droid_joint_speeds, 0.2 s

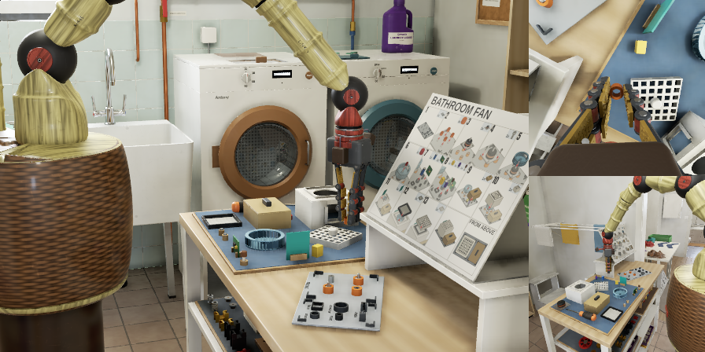R joints 38 40 31 69 0 39 129, 567 -418 108, 2 -1 -100, -22 98 -1, 19. Torso joints 396. Base. Camera -640 -1631 616, 60 76 -24, 78 -62 0

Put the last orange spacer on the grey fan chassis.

[0.21, -0.34, 0.24, 0.44, 0.00, -0.33, -0.77, 0.92, 0.000, 0.000, 0.000, 0.00]
